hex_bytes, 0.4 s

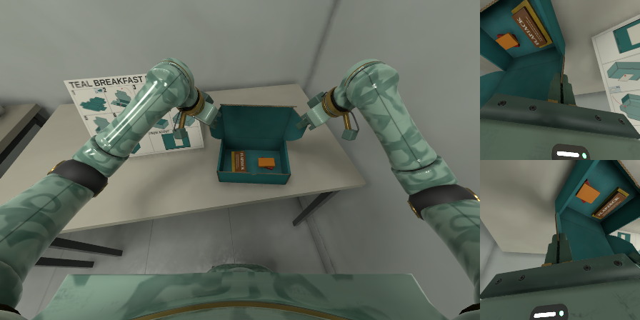R 199 356 394, -27 88 40, -78 5 -63, 2. L -89 360 402, 25 88 40, -82 -3 57, 2. Base. Head 0 55. Camera 550, 0 81 58, 100 0 0

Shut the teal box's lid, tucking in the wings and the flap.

7E48B1808999810B69FFE7E675980965C7F5491FFC800800800800800
